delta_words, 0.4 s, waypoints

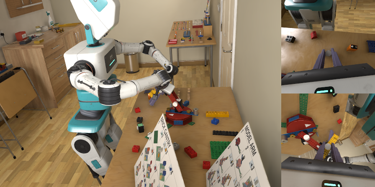R 46 608 1313, -3 62 79, -79 -49 35, 26. L -9 788 1535, -58 82 -6, -10 0 100, 26. Base. Camera 1607, -4 42 91, 99 10 0

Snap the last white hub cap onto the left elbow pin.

R right 0 close 5 L up 16 near 2 tipaway 2 ccw 4 tipleft 2 close 5 B500500500
